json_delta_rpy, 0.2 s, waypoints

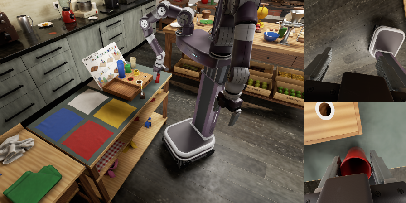R 206 -342 58, 10 -15 -98, -82 -57 0, 60. L 261 485 336, 0 0 -100, 0 -100 0, 94. Base. Camera 799 868 931, -31 -69 -66, -91 42 -2

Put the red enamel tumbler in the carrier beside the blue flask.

{"right": {"position": {"x": 0.2, "y": 0.0, "z": 0.2}, "rotation": {"roll": 0.0, "pitch": -0.1, "yaw": 0.0}, "grip": 0.57}, "left": {"position": {"x": 0.7, "y": 0.2, "z": -0.3}}}
